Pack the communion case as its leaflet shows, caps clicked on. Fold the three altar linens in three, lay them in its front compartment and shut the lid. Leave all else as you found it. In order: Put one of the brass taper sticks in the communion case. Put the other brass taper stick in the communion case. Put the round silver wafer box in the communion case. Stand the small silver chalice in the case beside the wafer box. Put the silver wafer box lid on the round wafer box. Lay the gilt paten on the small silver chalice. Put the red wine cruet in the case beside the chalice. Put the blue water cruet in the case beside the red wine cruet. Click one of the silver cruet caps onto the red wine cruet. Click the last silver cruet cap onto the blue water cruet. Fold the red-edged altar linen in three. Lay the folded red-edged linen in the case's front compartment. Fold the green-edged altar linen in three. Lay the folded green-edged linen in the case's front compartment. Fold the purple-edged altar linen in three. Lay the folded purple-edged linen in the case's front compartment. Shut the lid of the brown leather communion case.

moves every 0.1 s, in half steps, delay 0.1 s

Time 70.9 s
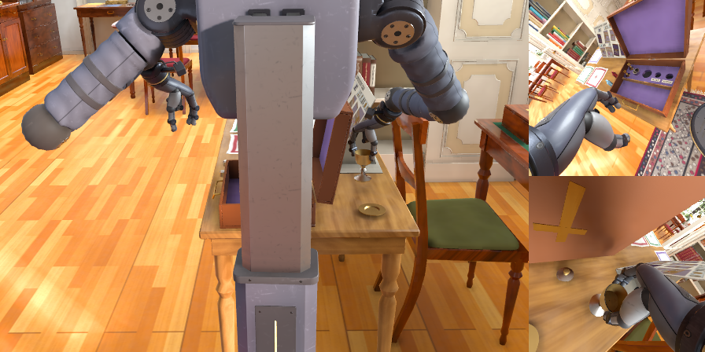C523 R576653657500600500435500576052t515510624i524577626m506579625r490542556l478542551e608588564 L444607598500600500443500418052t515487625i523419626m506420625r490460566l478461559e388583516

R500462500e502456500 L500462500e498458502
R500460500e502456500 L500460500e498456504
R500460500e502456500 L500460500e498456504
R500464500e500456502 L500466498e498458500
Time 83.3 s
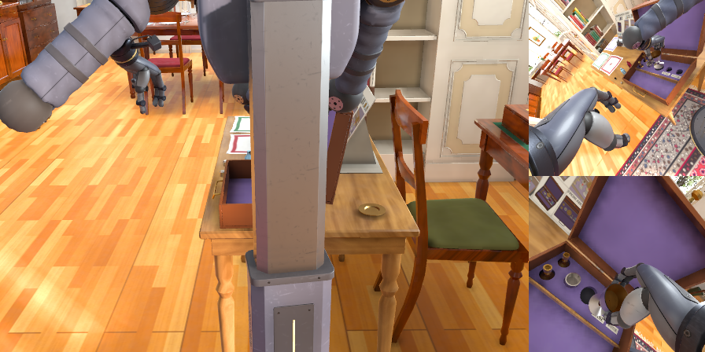C523 R511645633500600500599500511052t515510624i525576625m506579625r490543556l478542551e546586580 L428593583500600500461500408052t515487625i523419626m506420625r490460566l478461559e390569491

R512526522500514500500e494480528
R514538514500508500500e498486520
R512540506e502490516
R510536504e504492514
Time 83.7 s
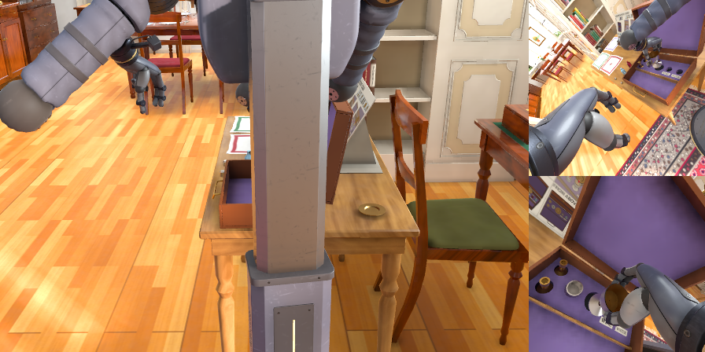C523 R514651637500600500600500500052t514510624i525576625m506579625r490543556l478542551e545582585 L428593583500600500461500408052t515487625i523419626m506420625r490460566l478461559e390569491

R508526502e504494510
R504516500e504496506
R502508502
hold
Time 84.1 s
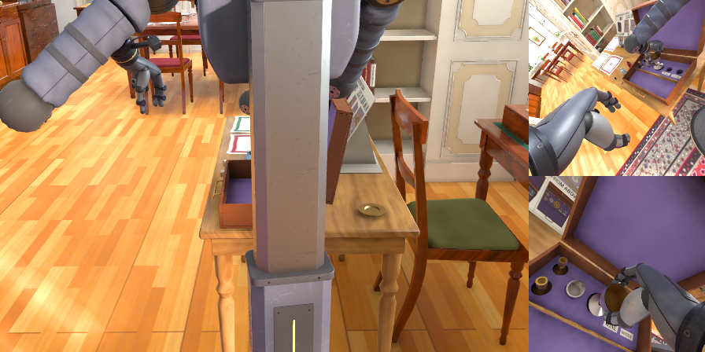C523 R516655638500600500600500501052t514510624i525576625m506579625r490543556l478542551e545581586 L428593583500600500461500408052t515487625i523419626m506420625r490460566l478461559e390569491

Rt502519498i498491498
hold
hold
hold
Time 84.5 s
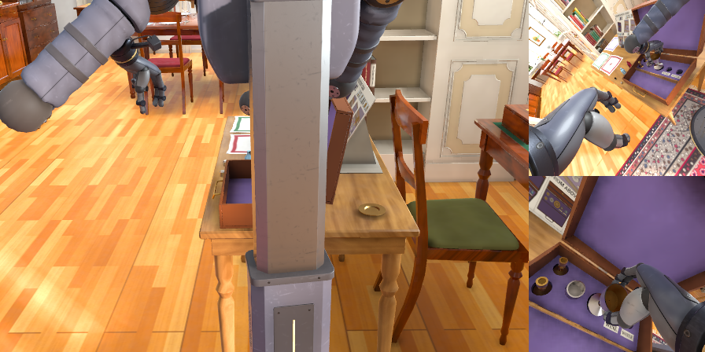C523 R516655638500600500600500501052t515510624i524576625m506578625r490543556l478542551e545581586 L428593583500600500461500408052t515487625i523419626m506420625r490460566l478461559e390569491

hold
R498502500
hold
hold
hold
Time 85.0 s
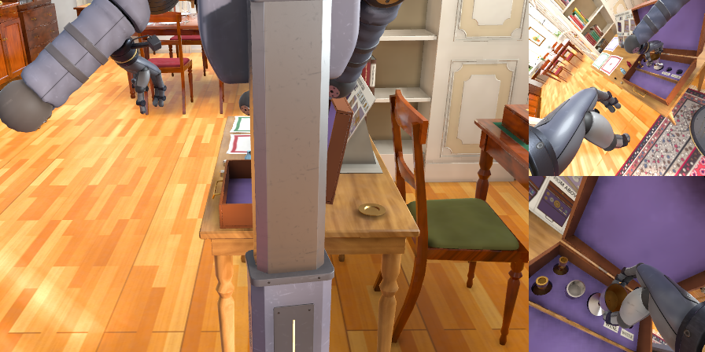C523 R516656638500600500600500501052t515510624i524576625m506578625r490543556l478542551e544581586 L428593583500600500461500408052t515487625i523419626m506420625r490460566l478461559e390569491

R500502500
hold
R502504500
R504506500
R504510498
R504512500
R502512500
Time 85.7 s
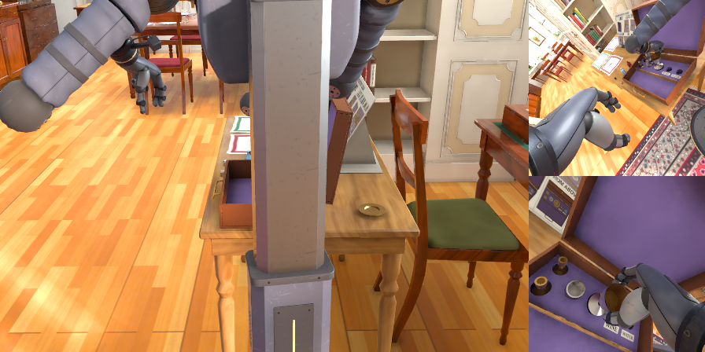C523 R516657638500600500600500501052t515510624i524576625m506578625r490543556l478542551e544581586 L428593583500600500461500408052t515487625i523419626m506420625r490460566l478461559e390569491

R500512500
R500514500e500496506
R500514500e500494508
R500512502e498494508
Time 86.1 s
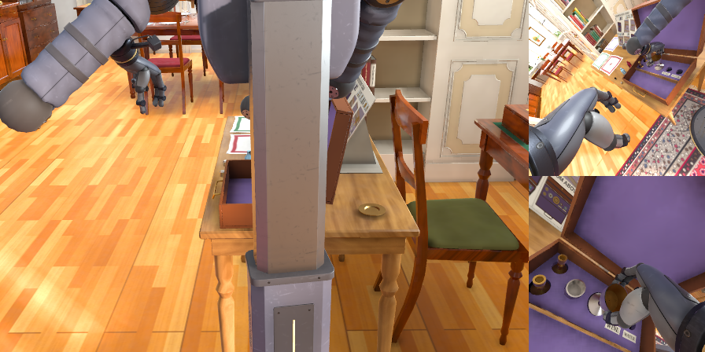C523 R517659638500600500600500501052t515510624i524576625m506578625r490543556l478542551e543580587 L428593583500600500461500408052t515487625i523419626m506420625r490460566l478461559e390569491

R500512500e498496506
R500514500e498496504
R500514500e496496504
R500512500e498498504
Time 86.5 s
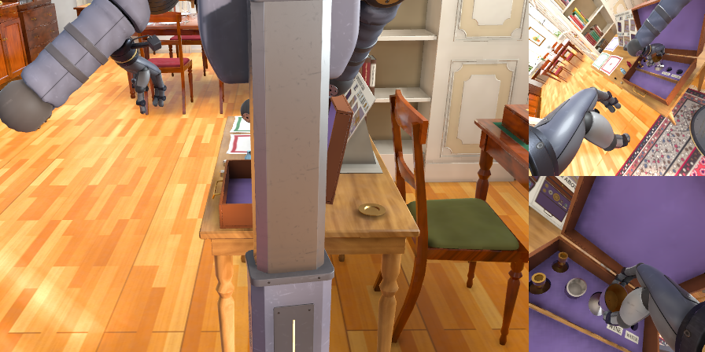C523 R517662638500600500600500501052t515510624i524576625m506578625r490543556l478542551e542579587 L428593583500600500461500408052t515487625i523419626m506420625r490460566l478461559e390569491

R498512502e496496506
R498512502e496494506
R500512500e498496506
R500502500e506502500
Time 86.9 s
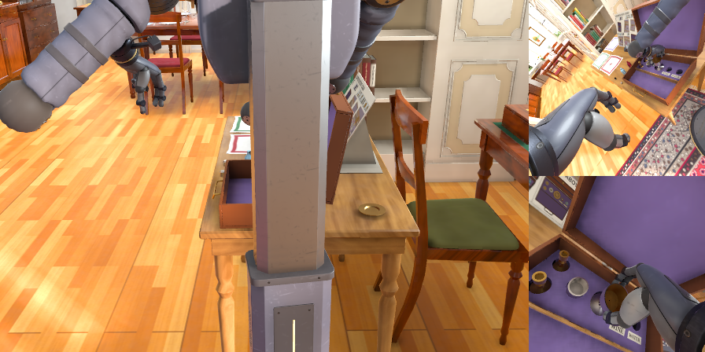C523 R517663638500600500600500501052t515510624i524577625m506578625r490543556l478542551e540578588 L428593583500600500461500408052t515487625i523419626m506420625r490460566l478461559e390569491

Re506504498
hold
hold
hold
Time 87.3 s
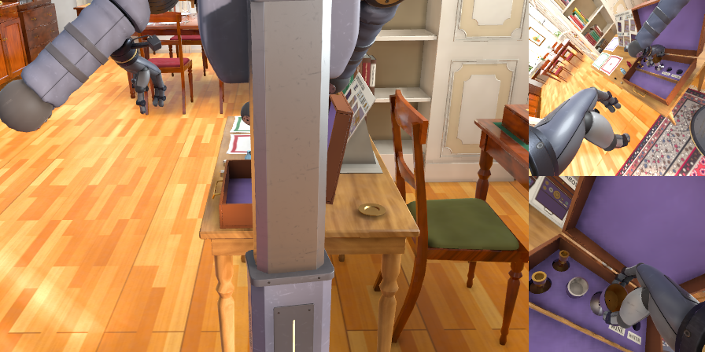C523 R517663638500600500600500501052t516510624i524576625m506578625r490543556l478542551e541579588 L428593583500600500461500408052t515487625i523419626m506420625r490460566l478461559e390569491

hold
Rt500515499i499492499m500492498
R500504500t500506500i499497500m500497500
Rt500499500i500501500m500501500
Rt500498500i500502500m500502500
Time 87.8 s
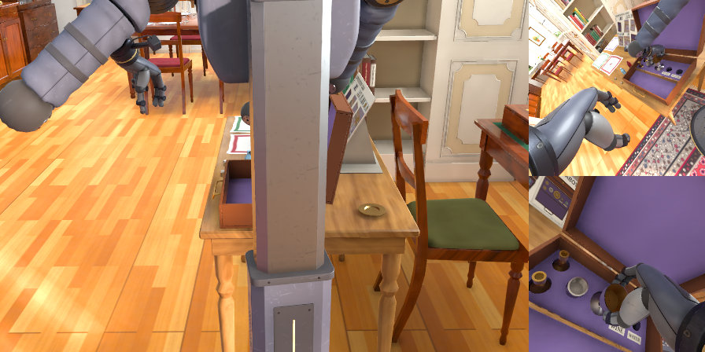C523 R517663638500600500600500501055t516508624i524578625m506579625r490543556l478542551e541579588 L428593583500600500461500408052t515487625i523419626m506420625r490460566l478461559e390569491

Rt500497500i500503500m500503500
Rt500496500i500504500m500504500
Rt500495500i500509500m500508500r500500503l500499501
Rt500498500r500500504l501498505
Rt499500500r500499504l501499504
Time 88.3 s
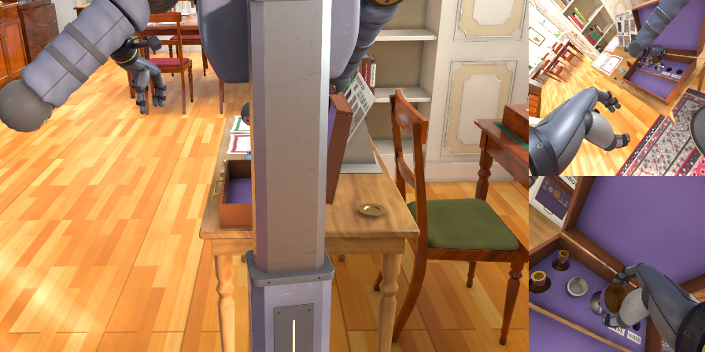C523 R517663638500600500600500501067t516504625i524585625m506586625r490543558l478541551e541579588 L428593583500600500461500408052t515487625i523419626m506420625r490460566l478461559e390569491

Rr500496505l500499503
Rt500501500r500497504l501498503
Rt500501500r500498503
Rr500500502l501499502
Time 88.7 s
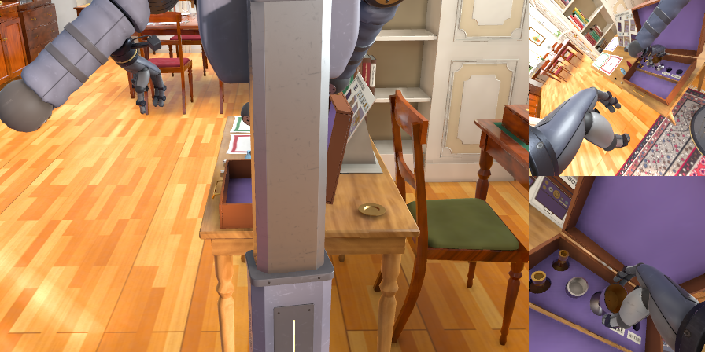C523 R517663638500600500600500501068t515505624i524588625m506588625r490539564l479538557e541579588 L428593583500600500461500408052t515487625i523419626m506420625r490460566l478461559e390569491

hold
Rr500501501l500501501
Rr500501501
Rl500501501
Rl500500501
R498498500l500500501
R500490500
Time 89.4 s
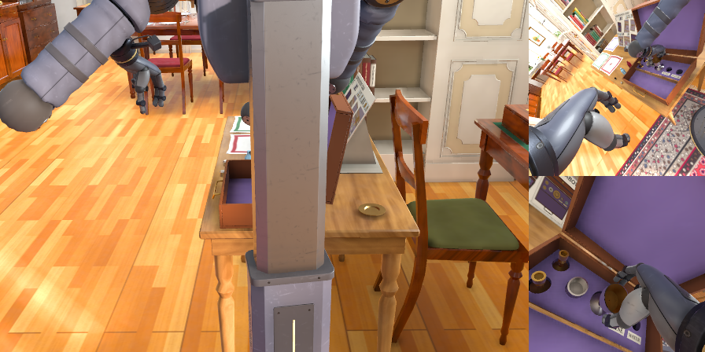C523 R516663638500600500600500501068t515505624i524588625m506588625r490540566l479539559e541579588 L428593583500600500461500408052t515487625i523419626m506420625r490460566l478461559e390569491

R500476502e530496516
R500464500e538494520
R500458496500498500500e540496513
R496458492500492500500
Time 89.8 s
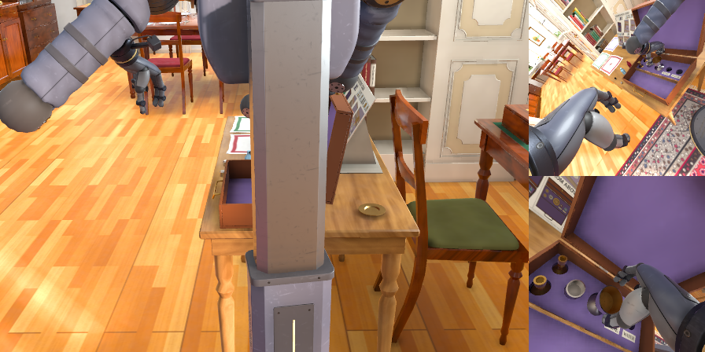C523 R516655637500600500600500501068t515505624i524588625m506588625r490540566l479539559e548578590 L428593583500600500461500408052t515487625i523419626m506420625r490460566l478461559e390569491

R490468480500484500500
R486482466500476500500
R483492460500472500500
R481498460498470500500
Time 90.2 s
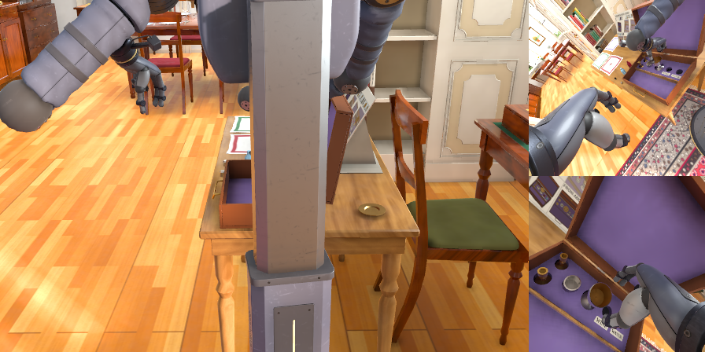C523 R514650631500600500598500518068t515505624i524588625m506588625r490540566l479539559e555580589 L428593583500600500461500408052t515487625i523419626m506420625r490460566l478461559e390569491

R481498460498470500500
R481496458500470500500
R481498458500470500500
R483498460500470500500e518500502
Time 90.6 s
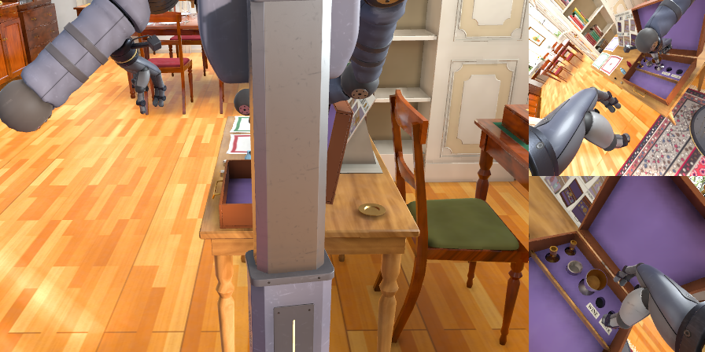C523 R509649622500600500592500540068t515505624i524588625m506588625r490540566l479539559e559582586 L428593583500600500461500408052t515487625i523419626m506420625r490460566l478461559e390569491

R481496458500470500500
R481496458500470500500
R485498458498470500500
R487498456498470500500
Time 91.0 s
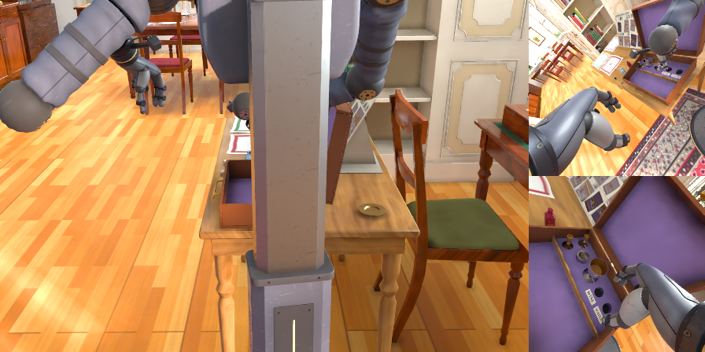C523 R506647612500600500580500560068t515505624i524588625m506588625r490540566l479539559e562583586 L428593583500600500461500408052t515487625i523419626m506420625r490460566l478461559e390569491

R491500452500470500500
R497502450500470500500
R503504448500470500500e526498500
R505504446500470500500e526496502
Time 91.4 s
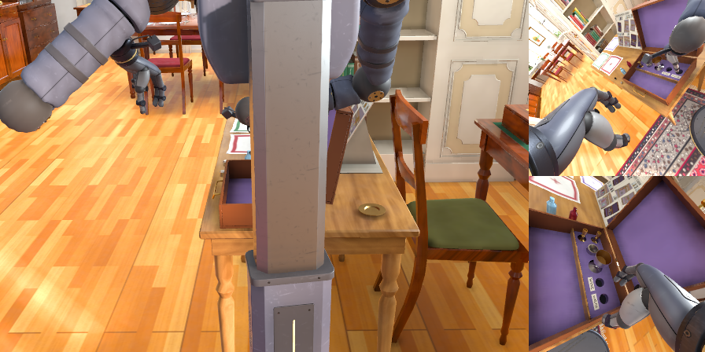C523 R505647601500600500564500577068t515505624i524588625m506588625r490540566l479539559e567583585 L428593583500600500461500408052t515487625i523419626m506420625r490460566l478461559e390569491

R507504448500470500500
R507506446498470500500
R509506444500470500500
R509504446500470500500
